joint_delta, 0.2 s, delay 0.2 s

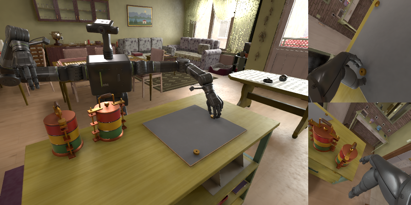R joints 107 82 -45 119 101 -101 25, 368 -353 275, 0 0 -100, 97 25 0, 96, tips 15 -12 123, 24 105 124, 6 106 125, -10 40 66, -22 39 60. L joints 119 85 -112 91 79 -49 2, 521 552 32, 2 20 -98, -100 9 0, 40, tips 15 -19 124, 24 -74 125, 7 -74 125, -10 -40 66, -22 -39 60. Torso joints 168. Base. Camera 1186 -70 508, -85 30 -43, 33 94 1

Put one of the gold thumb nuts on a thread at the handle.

R500499500500500500500500t500500500i500500500m500500500r500500501l500500500 L489499496500495515505467t500491500i500510500m500511500r500500500l500500500 B500500500
